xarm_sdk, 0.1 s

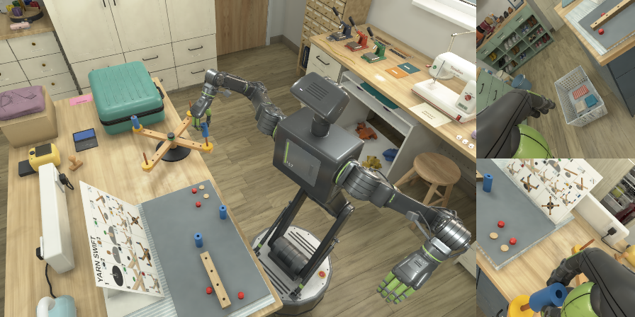R 207 -464 211, -2 7 -100, 100 4 -2, 22, tips 15 27 125, 23 65 125, 7 64 126, -10 43 56, -22 42 51. L 199 474 206, 0 1 -100, -98 17 0, 96, tips 15 12 123, 21 -106 124, 4 -106 125, -13 -107 122, -28 -104 102. Base. Camera 814 460 1150, -46 -52 -72, -75 66 0
right.set_servo_cartesian([207.2, -464.3, 210.9, -179.1, -4.3, 92.3])
right.set_gripper_position(194)
right.move_thumb(15.0, 27.2, 124.7)
right.move_index(23.0, 64.6, 125.5)
right.move_middle(6.8, 63.7, 125.6)
right.move_ring(-9.8, 43.0, 56.1)
right.move_little(-21.7, 41.6, 50.7)
left.set_servo_cartesian([199.2, 473.9, 206.0, 179.9, 0.3, -100.0])
left.set_gripper_position(850)
left.move_thumb(15.1, 12.0, 123.1)
left.move_index(21.1, -105.7, 124.2)
left.move_middle(4.0, -106.2, 125.3)
left.move_ring(-12.5, -106.9, 121.5)
left.move_little(-28.1, -104.4, 102.2)
base.move(0.0, 0.0, 0.0)

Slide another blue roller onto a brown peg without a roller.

right.set_servo_cartesian([207.2, -464.6, 208.0, -179.0, -4.3, 92.3])
right.set_gripper_position(61)
right.move_thumb(15.9, 38.5, 122.4)
right.move_index(21.9, 56.9, 123.4)
right.move_middle(6.8, 59.6, 124.2)
right.move_ring(-10.0, 42.8, 56.0)
right.move_little(-21.2, 41.2, 51.5)
base.move(0.0, -0.1, 0.0)
